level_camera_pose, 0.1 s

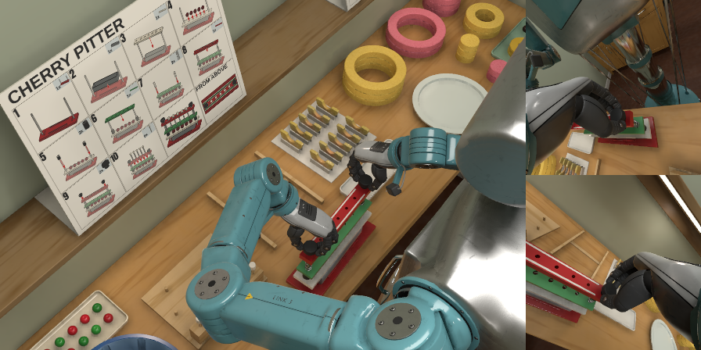R 218 1199 837, -1 100 -1, -68 0 73, 22, tips 16 28 124, 23 65 125, 6 65 125. L 94 1199 676, 1 100 0, -99 1 12, 22, tips 15 -27 124, 24 -64 126, 7 -64 125. Base. Camera 1383, 0 82 58, 100 0 0
R555800459499600499432500573022t500500500i500500500m500500500 L524800419501600500401501512022t500500500i500500500m500500500 B500500500

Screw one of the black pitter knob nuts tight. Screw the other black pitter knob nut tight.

R555800459500600500451500587007t500518495i499493498m500492497 L524800419500600500407500535007t501483495i498511497m500508497
